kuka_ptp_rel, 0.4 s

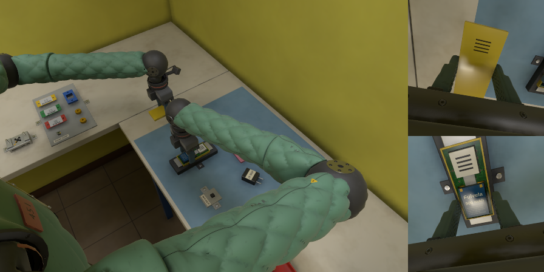R joints 71 17 -102 102 67 -78 105, 611 126 43, 0 -1 -100, -25 -97 0, 50. L joints 44 54 -59 111 63 -91 35, 682 310 96, 0 0 -100, -25 -97 0, 52. Torso joints 858. Camera 201 -411 922, 44 48 -76, 68 -73 -6

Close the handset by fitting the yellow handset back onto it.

R: PTP_REL {A1 1.68, A2 1.77, A3 1.19, A4 3.28, A5 1.46, A6 -1.70, A7 0.65}
L: PTP_REL {A1 -0.06, A2 -0.58, A3 -0.07, A4 0.55, A5 -0.28, A6 -0.13, A7 0.92}
L: GRIP(41.7)
